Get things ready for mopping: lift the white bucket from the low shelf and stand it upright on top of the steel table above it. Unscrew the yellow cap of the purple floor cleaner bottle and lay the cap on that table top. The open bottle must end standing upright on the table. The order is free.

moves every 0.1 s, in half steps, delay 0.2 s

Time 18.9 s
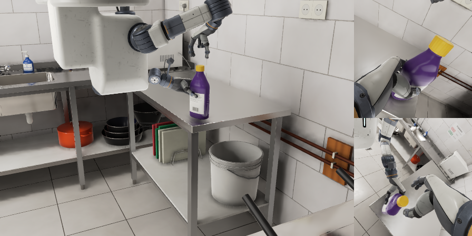C519 R525562639500600500429500571070t515505624i524589625m506589625r490540566l479539559e535509560 L525607640575550457451500413053t513485625i520417625m503416625r487414621l472416610e410598647

R498508499 L497502501
R500504500 L498498499
hold
hold
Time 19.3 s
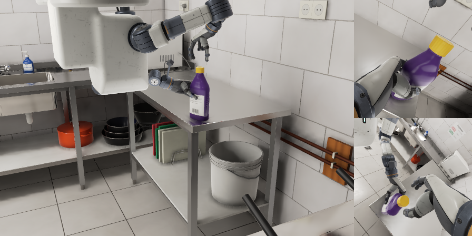C519 R525565639500600500429500571070t515505624i524589625m506589625r490540566l479539559e536510560 L525609640575550456450500414053t513485625i520417625m503416625r487414621l472416610e410598647

hold
R498504499t500505500i500494500m500495500
R501508498
R504518495t500505500m500495500 Lt507458486r499506500l500501500
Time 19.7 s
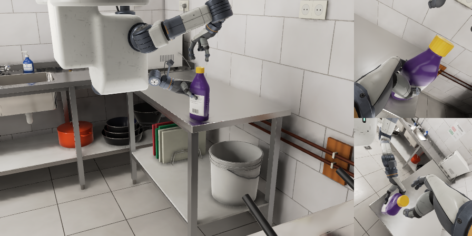C519 R525565639500600500429500571068t515505624i524588625m506588625r490540566l479539559e536510560 L525609640575550456450500414053t513485625i520417625m503416625r487414621l472416610e410598647

R504524495t500505500i500498500r500500499
R502532494501500503500t501515499i500492500m500493499r500500497l500500498
R501534496t500504500i500496500m500496500r499500500l500499500
R501532498500500500500t500511499i500493500m500493499r500500499l500499500
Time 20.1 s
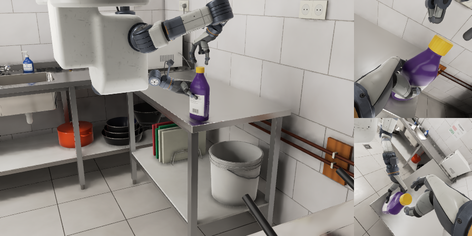C519 R526570639500600500429500571057t515512624i524583625m506583625r490540566l479539559e537512560 L525609640575550456450500414053t515485625i520417625m503416625r486415622l472417610e410598647

R500526500t499496500i500501500m500500501r500500501l500500501
R498518499m500501500r500500501l500500501
R498512499
hold
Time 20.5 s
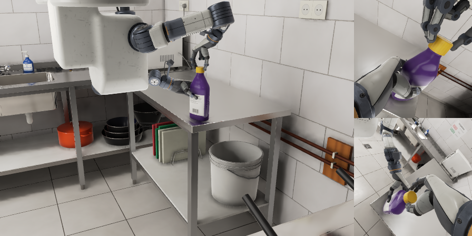C519 R526576638500600500429500571044t515519624i524578625m506578625r490540565l479539559e538515559 L525609640575550456450500414053t515485625i520417625m503416625r486415622l472417610e410598647

hold
Rt500505500i500495500m500495500
Lt505458486r501506499l500501500
Ri500495500
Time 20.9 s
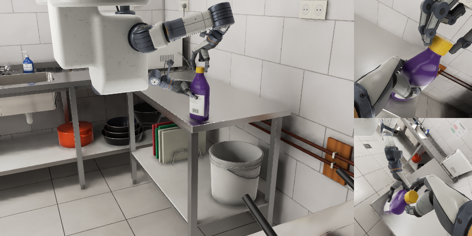C519 R526577638500600500429500571048t515516624i524578625m506578625r490540566l479539560e538516560 L525609640575550456450500414053t515485625i520417625m503416625r486415622l472417610e410598647

Rt500504500i500495500m500496500
Ri500495500m500496500
Rt500503500i500495500m500496500
Rt500499500i500495500m500495500
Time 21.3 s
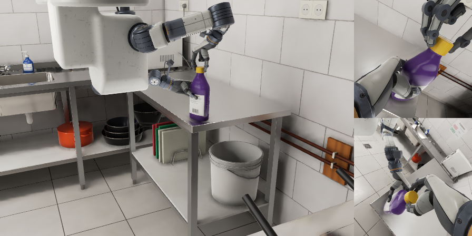C519 R526577638500600500429500571037t515521624i524572625m506573625r490540566l479539560e538516560 L525609640575550456450500414053t515485625i520417625m503416625r487415621l472418610e410598647

Rt501506499i500498499m500498499
Rt502520495i499493498m500493497r500500497l500501498
Rt503533490i498487496m500488495l501500497
Rt503533489i498484496m500485495r500500497l501501497
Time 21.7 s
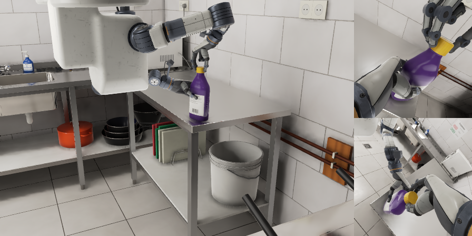C519 R526577638500600500429500571034t515521624i524569625m506570625r490540566l479539560e538516560 L525609640575550456450500414053t515485625i520417625m503416625r487415621l472418610e410598647

Rt503532489i498483495m500484494r500500497l501501497
Rr500500497 Lt504458486m502513498r500506500l499501500
Rr500500497l500500498
Rr500500497l500500498
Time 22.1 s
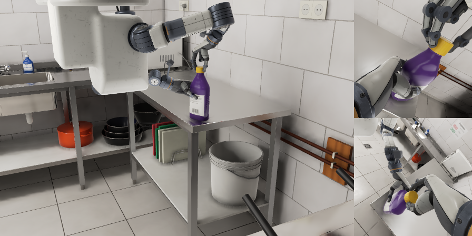C519 R526577638500600500429500571031t515524624i524569625m507570625r490540562l479540556e538516560 L525609640575550456450500414053t515485625i520417625m503416625r487415621l472418610e410598647

R500500500500498500500
R500500500500484500500r500501497l500501498
R498500499500470500500
R498500499500464500500
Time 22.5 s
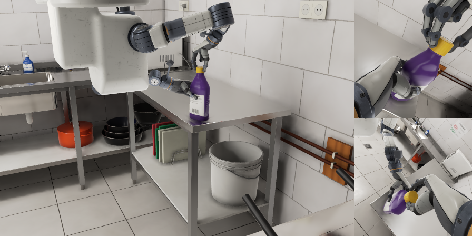C519 R526577638500600500428500569031t516524624i524569625m507570625r490540559l479540553e538516560 L525609640575550456450500413053t515485625i520417625m504416625r487415622l472418609e410598647

R498500499500462500500t499532489m499485495r500501499l500501499
R498498499500462500500
R498498499500462500500t494532488m500487495r500501499
R498500499500460500500
